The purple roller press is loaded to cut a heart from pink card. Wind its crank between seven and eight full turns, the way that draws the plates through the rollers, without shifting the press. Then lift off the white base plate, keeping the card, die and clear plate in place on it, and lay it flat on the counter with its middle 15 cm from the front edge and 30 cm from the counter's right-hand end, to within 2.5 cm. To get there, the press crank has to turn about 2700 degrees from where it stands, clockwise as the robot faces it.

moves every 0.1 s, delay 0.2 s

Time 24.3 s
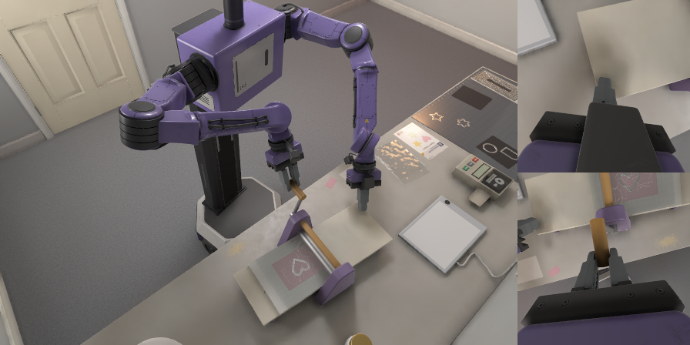C551 R524697394524591465415503447022e438627382 L585728395507585448401500488000e580642497

R463546470
R473557476 L500523500
R484563484
R497566492
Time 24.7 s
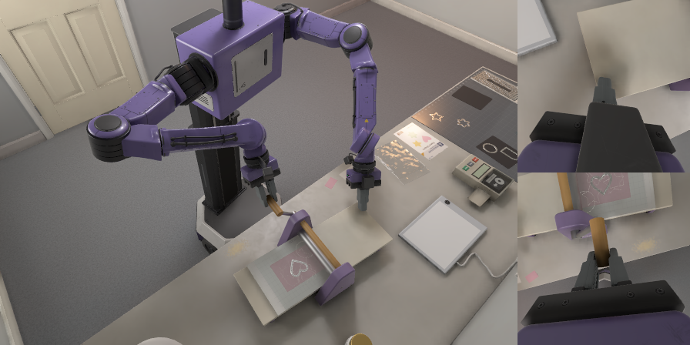C551 R508706384525590464415502447022e417639386 L585728395507585448401501488000e581642497

R509565500e538493484
R523560508
R534553516
R544541522
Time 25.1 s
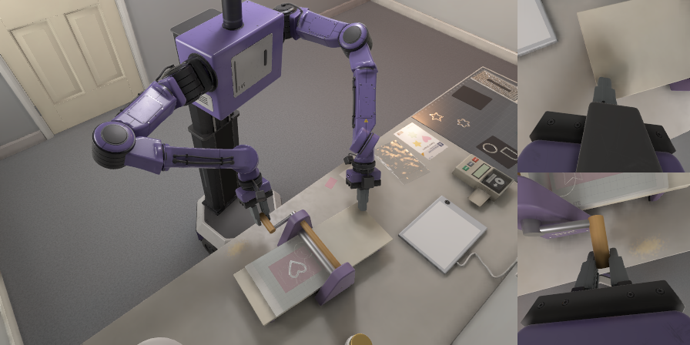C551 R506730383524590463415501447022e422643383 L585728395507585448401501488000e581642496

R550529527
R554513530
R554498530
R549482528
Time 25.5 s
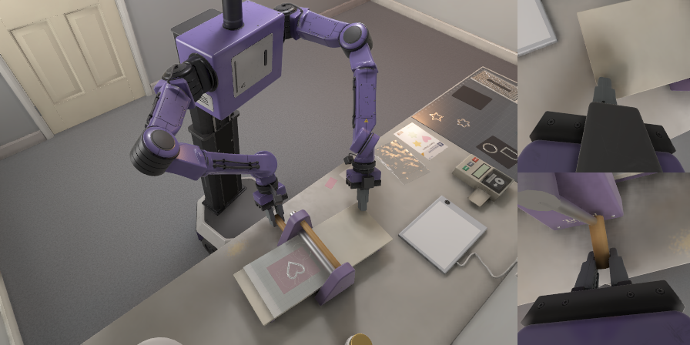C551 R521740392523590464415501448022e449643378 L585728395507585448401501488000e581642497

R544468524
R534456518
R524447511
R509442502
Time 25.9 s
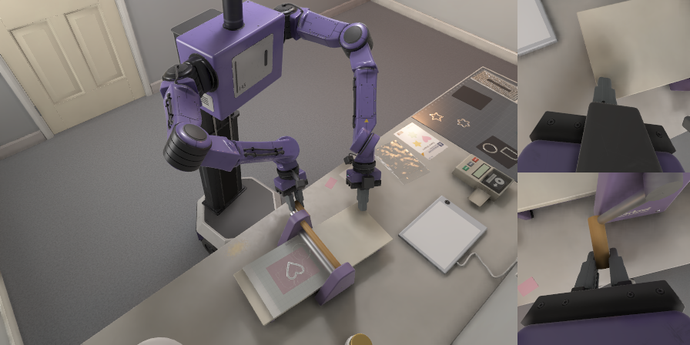C551 R536730401523591464415501447022e463638381 L585728395507585448401501488000e581642497

R497440494
R484444485
R472451477
R462464470
